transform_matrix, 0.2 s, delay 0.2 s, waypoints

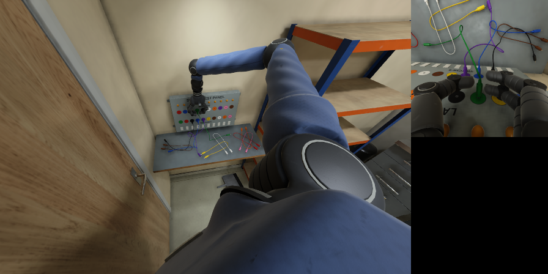R 779 -629 252, 7 -4 -100, 56 83 1, 19, tips 0 -21 159, 15 21 160, -15 20 160. Base. Head -44 46. Camera 114 -66 912, 49 -48 -73, -70 -72 0
matrix: -0.827 0.557 0.074 0.779 0.556 0.831 -0.039 -0.629 -0.083 0.009 -0.996 0.252; gripper: 0.019; thumb: 0.000 -0.021 0.159; index: 0.015 0.021 0.160; middle: -0.015 0.020 0.160
base: 0.000 0.000 0.000
head: -0.772 0.809

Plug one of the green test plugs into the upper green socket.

matrix: -0.827 0.557 0.074 0.780 0.556 0.831 -0.040 -0.628 -0.083 0.008 -0.996 0.253; gripper: 0.007; thumb: 0.000 -0.017 0.159; index: 0.015 0.013 0.160; middle: -0.015 0.013 0.160
